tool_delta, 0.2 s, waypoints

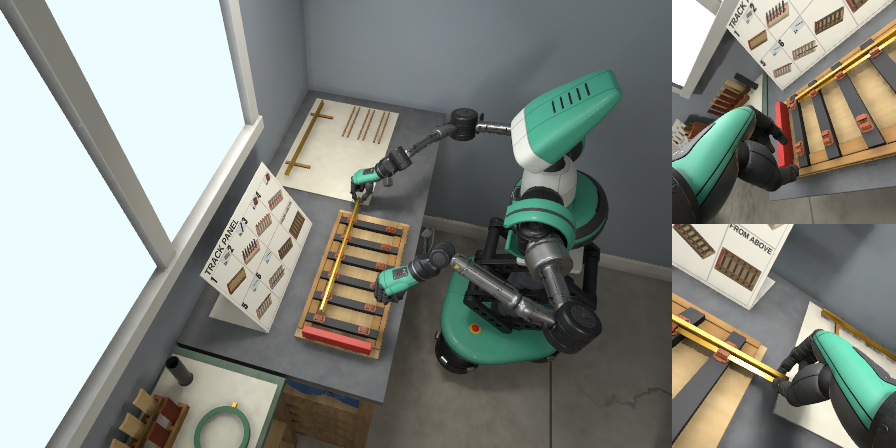R 78 1193 1010, -11 98 -15, -96 -7 26, 0, tips 16 39 124, 17 55 125, 7 45 63, -10 43 56, -22 42 51. L 139 1095 573, -7 98 -19, 100 7 -3, 18, tips 14 -24 125, 15 -70 126, 6 -43 74, -10 -40 66, -21 -39 59. Base. Camera 2046, 0 80 60, 100 0 0

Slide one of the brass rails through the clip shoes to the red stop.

R526500505500503500500t501512496i501488495m500500500r500500500l500500500 L500500500500500500499t500501499i500500500m500500500r500500500l500500499
